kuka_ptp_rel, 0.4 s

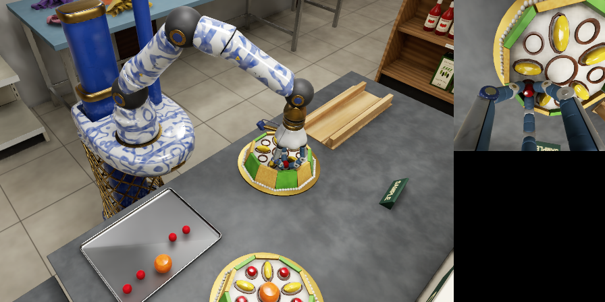R joints -18 35 13 87 -9 59 -50, 518 236 922, 0 -1 -100, 10 99 -1, 17, tips 0 -17 146, 14 8 146, -14 8 146. Torso joints 495. Base. Camera 940 -403 1675, -53 49 -69, 68 74 1

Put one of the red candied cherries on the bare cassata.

PTP_REL {A1 -0.01, A2 0.10, A3 -0.01, A4 -0.04, A5 -0.02, A6 -0.06, A7 0.02}
GRIP(23.5)
SET_thumb({thumb_x 0.0, thumb_y -5.5, thumb_z 1.5})
SET_index({index_x 6.0, index_y 3.7, index_z 1.8})
SET_middle({middle_x -6.1, middle_y 3.3, middle_z 1.7})
